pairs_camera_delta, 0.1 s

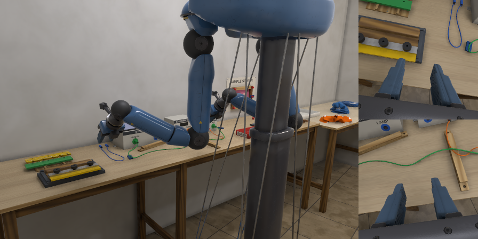R 154 4 1607, -44 56 70, 79 -13 60, 42. L -321 83 1252, -45 53 72, 79 -14 59, 42. Base. Camera 1371, 1 -97 -23

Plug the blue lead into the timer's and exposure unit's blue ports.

R: position x=+0 y=+0 z=+1 rotation rx=-0.1 ry=+0.0 rz=+0.0 | L: position x=+0 y=+0 z=+1 rotation rx=-0.1 ry=+0.0 rz=+0.0 | base forward=-4 left=+7 turn_left=+0.0
